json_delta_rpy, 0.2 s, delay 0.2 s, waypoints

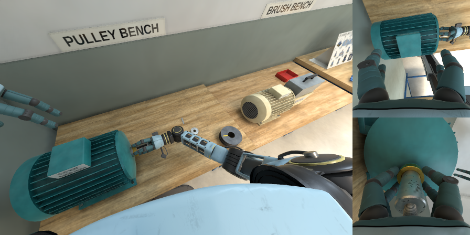R 367 119 953, -15 99 0, -25 -4 97, 45, tips 19 -31 132, 19 29 132, -19 28 132, -19 -29 132. L 362 307 1279, 0 0 -100, 0 -100 0, 112, tips 19 66 131, 19 -66 131, -19 -66 131, -19 66 131. Base. Head -14 55. Camera 123 -18 1523, 55 -14 -82, -25 -97 0

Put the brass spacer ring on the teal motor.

{"right": {"position": {"x": -0.5, "y": 1.2, "z": 0.5}, "rotation": {"roll": -0.2, "pitch": -0.1, "yaw": -0.2}, "grip": 1.00, "thumb": {"thumb_x": 0.2, "thumb_y": -34.1, "thumb_z": -0.8}, "index": {"index_x": 0.0, "index_y": 36.9, "index_z": -0.8}, "middle": {"middle_x": 0.0, "middle_y": 38.1, "middle_z": -1.3}, "ring": {"ring_x": 0.0, "ring_y": -36.9, "ring_z": -0.9}}, "left": {"position": {"x": 0.1, "y": 1.4, "z": -0.4}}, "base": {"forward": 0.0, "left": -0.3, "turn_left": 0.0}, "head": {"pan": 0.8, "tilt": 0.1}}
